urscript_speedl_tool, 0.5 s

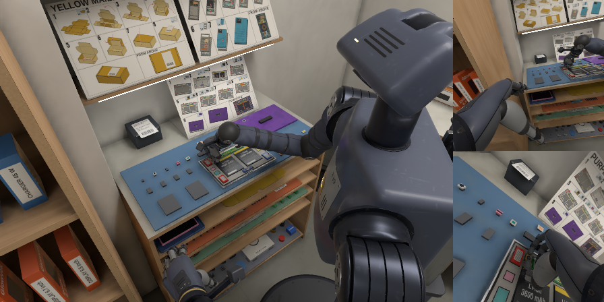R -84 798 863, 0 100 0, -54 0 84, 5, tips 18 32 105, 18 60 108, 6 45 62, -10 43 56, -22 42 51. L -93 672 354, 16 83 53, 71 27 -64, 96, tips 15 12 123, 21 -106 124, 4 -106 125, -13 -107 122, -28 -104 102. Camera 817, -2 66 75, 100 4 0

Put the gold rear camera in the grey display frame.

speedl(in_tool([0.040, 0.013, -0.030, 0.00, 0.00, 0.00]), a=5) # right
rq_move(236) # right
set_thumb([-0.001, -0.003, -0.001]) # right
set_index([-0.001, 0.003, 0.000]) # right
set_middle([0.000, 0.000, 0.008]) # right
set_ring([0.000, -0.004, 0.005]) # right
set_little([0.000, -0.004, 0.004]) # right
speedl(in_tool([0.000, 0.000, 0.000, 0.00, 0.00, 0.00]), a=5) # left
rq_move(0) # left
set_thumb([0.000, 0.000, 0.000]) # left
set_index([0.000, 0.000, 0.000]) # left
set_middle([0.000, 0.000, 0.000]) # left
set_ring([0.000, 0.000, 0.000]) # left
set_little([0.000, 0.000, 0.000]) # left
